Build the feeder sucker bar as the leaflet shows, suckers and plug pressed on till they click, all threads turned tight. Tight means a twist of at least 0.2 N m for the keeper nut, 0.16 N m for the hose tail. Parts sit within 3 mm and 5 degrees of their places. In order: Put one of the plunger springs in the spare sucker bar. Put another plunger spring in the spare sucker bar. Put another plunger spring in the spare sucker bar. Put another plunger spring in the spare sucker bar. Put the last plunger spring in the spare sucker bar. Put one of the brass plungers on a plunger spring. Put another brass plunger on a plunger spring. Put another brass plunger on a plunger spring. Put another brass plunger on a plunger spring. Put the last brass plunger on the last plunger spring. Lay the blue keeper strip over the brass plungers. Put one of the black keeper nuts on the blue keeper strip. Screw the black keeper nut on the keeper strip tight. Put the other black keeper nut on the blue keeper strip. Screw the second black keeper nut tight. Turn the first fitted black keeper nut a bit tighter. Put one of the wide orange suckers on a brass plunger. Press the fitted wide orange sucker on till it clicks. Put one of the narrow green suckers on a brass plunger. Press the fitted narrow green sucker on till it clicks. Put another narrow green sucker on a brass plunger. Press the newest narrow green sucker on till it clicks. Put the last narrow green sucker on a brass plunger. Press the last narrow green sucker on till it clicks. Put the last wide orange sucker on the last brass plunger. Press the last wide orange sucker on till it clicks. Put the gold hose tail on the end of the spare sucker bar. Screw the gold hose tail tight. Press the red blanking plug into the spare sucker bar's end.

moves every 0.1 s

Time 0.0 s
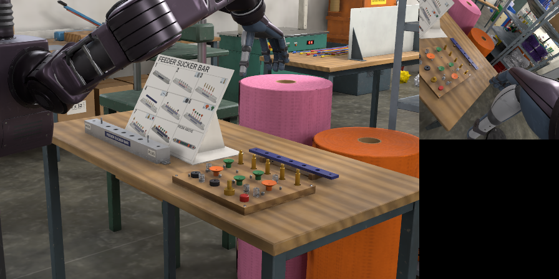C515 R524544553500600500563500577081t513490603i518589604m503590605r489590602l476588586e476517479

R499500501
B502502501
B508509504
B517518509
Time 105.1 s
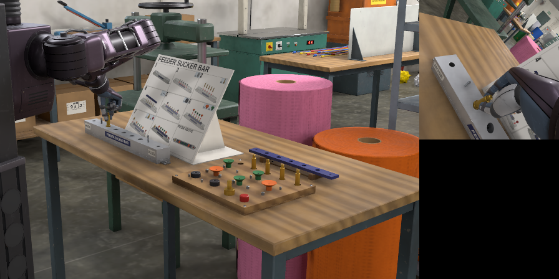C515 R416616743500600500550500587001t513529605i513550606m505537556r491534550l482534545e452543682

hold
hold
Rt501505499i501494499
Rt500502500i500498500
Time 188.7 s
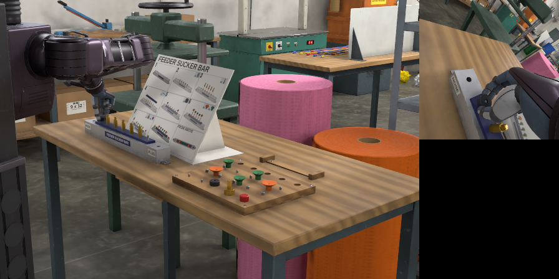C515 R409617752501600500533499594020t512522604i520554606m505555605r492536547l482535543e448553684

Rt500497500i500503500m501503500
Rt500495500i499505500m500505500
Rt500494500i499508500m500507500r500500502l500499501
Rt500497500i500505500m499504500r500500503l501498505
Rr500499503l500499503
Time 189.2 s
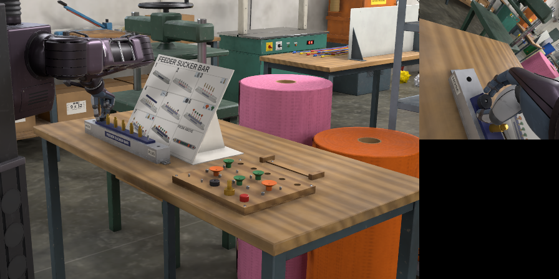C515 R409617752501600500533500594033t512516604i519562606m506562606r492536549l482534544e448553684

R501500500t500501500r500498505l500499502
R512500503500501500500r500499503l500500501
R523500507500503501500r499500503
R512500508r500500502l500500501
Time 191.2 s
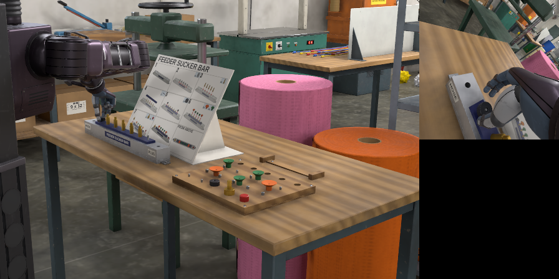C515 R407617756500600500535500594039t509510605i520561605m505561605r492534555l482533550e444557685

R480500477t507509499
R500500472t501503500
R519499482t499500500
R528499487
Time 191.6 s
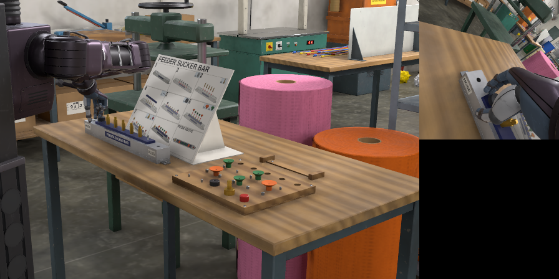C515 R404617749500600501534499594034t514518604i520562605m508568606r492534555l482533550e448557684

R532500486
R527500501m498490498
R519500521i497490499
R499500527i499496500m500499500
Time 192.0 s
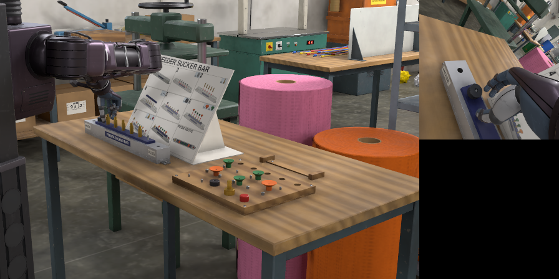C515 R415617750500600500535500594032t513517604i520562605m505560605r492534555l482533550e453557681

R480501518i500499500m500501501
R471500512
R469499510
R472499496t511507501e486497506
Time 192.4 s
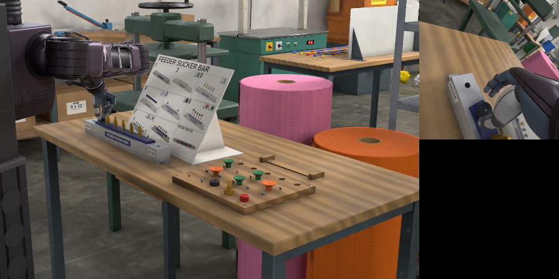C515 R409617755500600500535500594040t504509604i520561605m505561605r492534555l482533550e444559685

R480500477t508510500
R499500472t502503500
R518499481t499500500
R528499487
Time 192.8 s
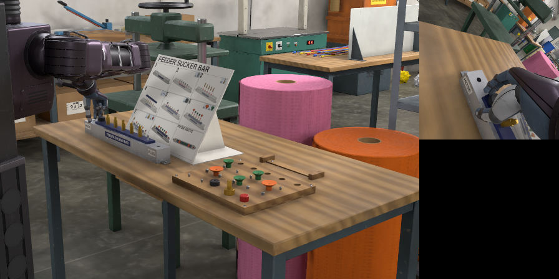C515 R404617749500600501534499594034t514518605i520561605m507568607r492534555l482533550e447558684

R533500487m498493498
R527501501m499490498
R519501521i497490500
R499500527i499496500m500499500e482499510
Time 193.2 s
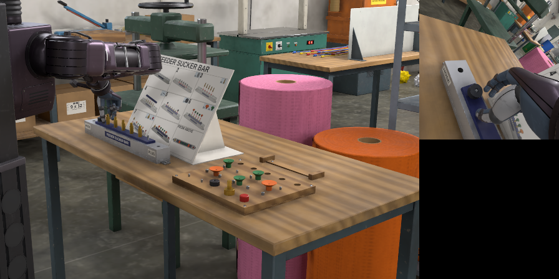C515 R414617748500600500535500594032t513517605i520563605m505561605r492534555l482533550e453558681

R481500518i500499500m500501500
R471499512i500501500
R469499510e473512510
R471499496t510507500i500501500e486511504
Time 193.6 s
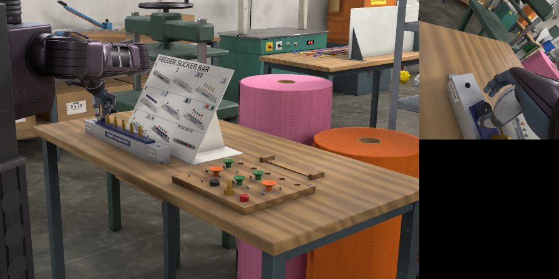C515 R409618755500600500535500594040t505509604i520561605m505561605r492534555l482533550e444559685

R480500477t507509499e505497498
R500499472t501503500e517489495
R518499482t499500500e521492492
R525500496e518496492
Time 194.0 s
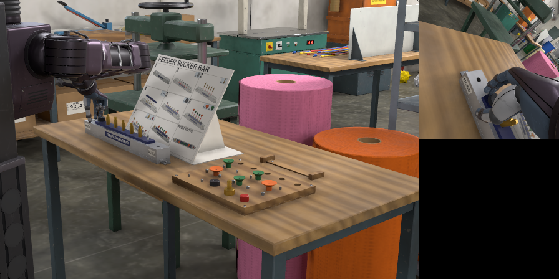C515 R403617749500600501534499594033t514518604i520562605m507565606r492534555l482533550e447558684

R526501503m498493499
R517500503m498491499
Rm499497500
Rm500501500
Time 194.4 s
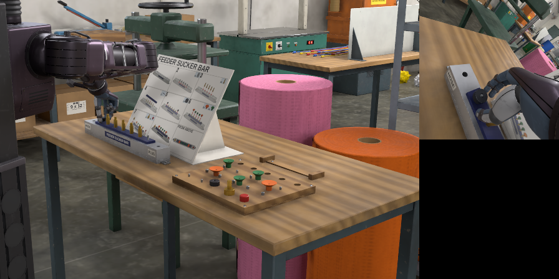C515 R412618750500600500535500594031t513517604i520562605m505560605r492534555l482533550e451557682

hold
hold
hold
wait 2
R498500500
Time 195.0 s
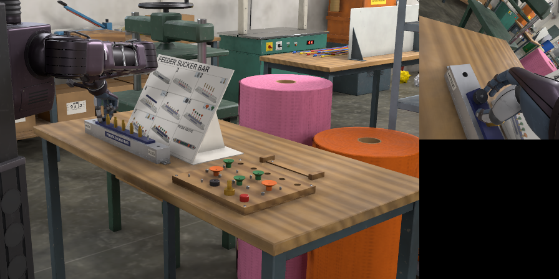C515 R411618750500600500535500594032t513517604i520562605m505562605r492534555l482533550e451557682

hold
hold
hold
R509499506
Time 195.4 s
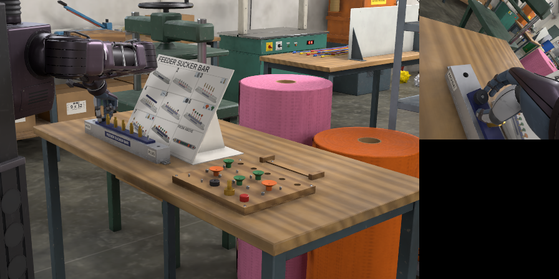C515 R411618750500600500535500594032t513517604i520562605m505562605r492534555l482533550e451557682

R515499512
R502499512
R482499509
R470499510
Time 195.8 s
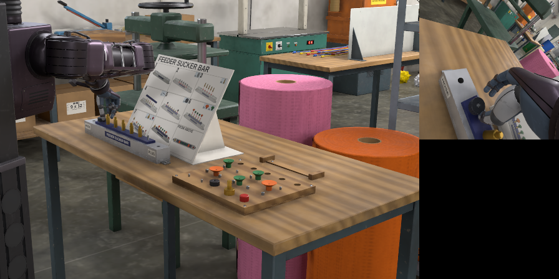C515 R411618755500600500535500594035t505514604i520562605m505562605r492534555l482533550e449558683

R468499510
R471499494t511507501
R482500475t507508500e506498498
R502499472t501502500e520495492
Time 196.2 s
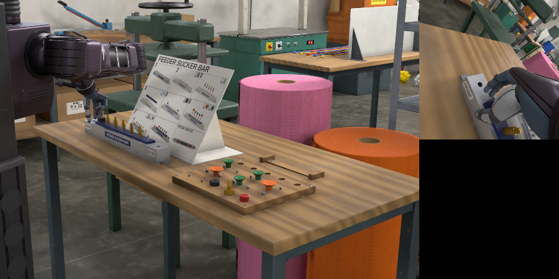C515 R402618751500600500535500594032t514517605i520562605m505562605r492534555l482533550e444559685

R520499483e523494490
R528500488
R531501488m498492499
R526501503m498490498
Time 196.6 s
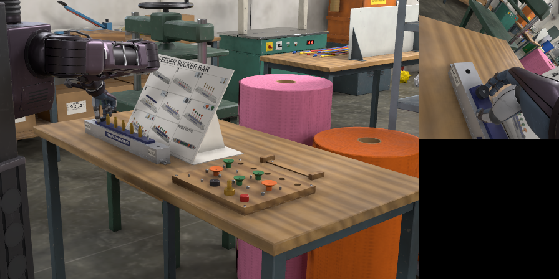C515 R412618747500600500535500594035t513517605i521568606m506563606r492534555l482533550e453557681

R518500522i498490499
R498500526i499496500m500499500
R479500517i500499500m500501501
R470499511i500501500e473501513
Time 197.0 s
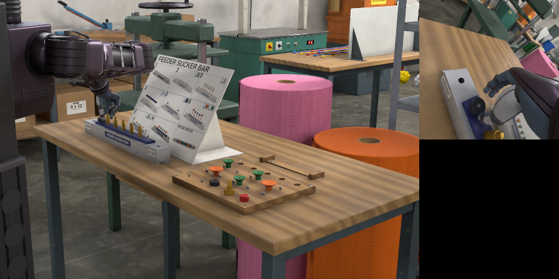C515 R411618755500600499535500594035t505513604i520561605m505561605r492534555l482533550e449558683

R469499510m500501500e474502511
R473499494t510508500e489504504
R481500475e505500498
R502499473t501502500e517494494
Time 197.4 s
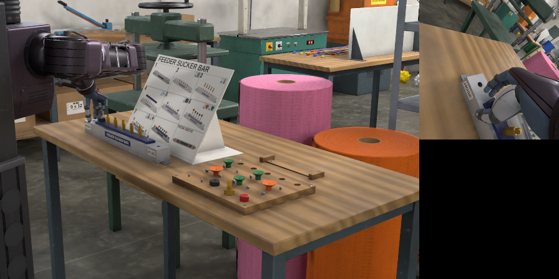C515 R401618751500600500535500594032t514517604i520562605m505562605r492534555l482533550e444559685

R520499482t499500500e524493490
R529500487e526496488
R532501488m498492499
R527500503m498489498
